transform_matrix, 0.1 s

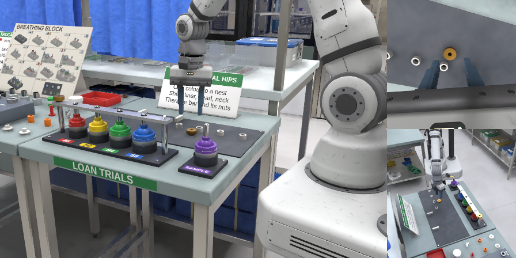R 502 -50 73, 0 0 -100, 87 50 1, 41. Camera -105 752 359, 57 -76 -32, -80 -60 2
matrix: -0.496 0.868 0.004 0.502 0.868 0.496 0.004 -0.050 0.001 0.005 -1.000 0.073; gripper: 0.041

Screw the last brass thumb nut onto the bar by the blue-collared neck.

matrix: -0.496 0.868 0.002 0.500 0.868 0.496 0.000 -0.052 -0.001 0.002 -1.000 0.046
